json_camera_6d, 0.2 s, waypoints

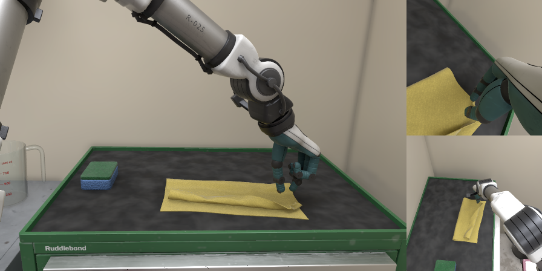R 170 101 667, -10 96 25, 93 0 36, 4, tips 15 33 125, 16 61 125, 6 43 74, -10 40 66. Camera 324, 3 -96 -28
{"arm": {"position": [0.170, 0.101, 0.667], "rotation": [-0.346, -0.273, 0.897, 0.933, 0.002, 0.360], "gripper": 0.004, "thumb": [0.015, 0.033, 0.125], "index": [0.016, 0.061, 0.125], "middle": [0.006, 0.043, 0.074], "ring": [-0.010, 0.040, 0.066]}}

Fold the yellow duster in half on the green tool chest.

{"arm": {"position": [0.169, 0.101, 0.667], "rotation": [-0.333, -0.273, 0.903, 0.938, 0.007, 0.347], "gripper": 0.004, "thumb": [0.015, 0.033, 0.125], "index": [0.015, 0.061, 0.126], "middle": [0.006, 0.043, 0.073], "ring": [-0.010, 0.041, 0.066]}}
